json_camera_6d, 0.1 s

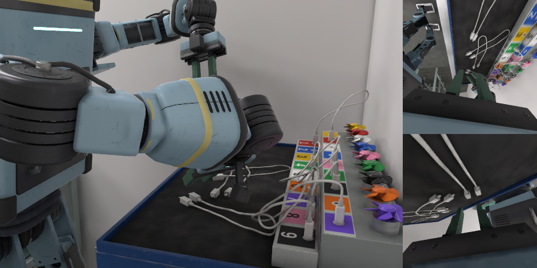R -8 86 745, -43 48 76, -83 13 -55, 30. L 10 -128 959, 6 95 -29, 88 -18 -43, 30. Base. Camera 310, 0 -97 -24
{"right": {"position": [-0.008, 0.086, 0.745], "rotation": [0.359, 0.867, -0.346, -0.829, 0.126, -0.545], "gripper": 0.030}, "left": {"position": [0.010, -0.128, 0.959], "rotation": [0.469, 0.235, 0.851, 0.882, -0.185, -0.435], "gripper": 0.030}, "base": [0.000, 0.000, 0.000]}

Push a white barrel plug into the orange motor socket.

{"right": {"position": [-0.007, 0.090, 0.745], "rotation": [0.364, 0.866, -0.343, -0.824, 0.127, -0.552], "gripper": 0.030}, "left": {"position": [0.010, -0.128, 0.959], "rotation": [0.469, 0.235, 0.851, 0.882, -0.184, -0.435], "gripper": 0.030}, "base": [0.000, 0.000, 0.000]}
